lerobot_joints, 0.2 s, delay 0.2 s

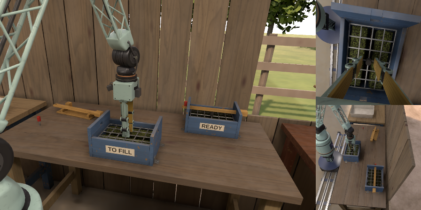R joints 23 23 130 -1 26 -113, 540 -217 105, 1 -1 -100, 100 0 1, 42. Torso joints 57. Base. Camera -301 -507 580, 92 17 -37, 19 -98 4
{"j1.pos": 23.0, "j2.pos": 23.5, "j3.pos": 129.9, "j4.pos": -0.5, "j5.pos": 26.1, "j6.pos": -112.8, "grip.pos": 24, "t1.pos": 57.1, "forward.pos": 0.0, "left.pos": 0.0, "turn_left.pos": 0.0}

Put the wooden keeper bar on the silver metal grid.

{"j1.pos": 22.9, "j2.pos": 22.5, "j3.pos": 129.5, "j4.pos": -0.5, "j5.pos": 27.5, "j6.pos": -112.7, "grip.pos": 25, "t1.pos": 57.1, "forward.pos": 0.0, "left.pos": -0.2, "turn_left.pos": 0.0}
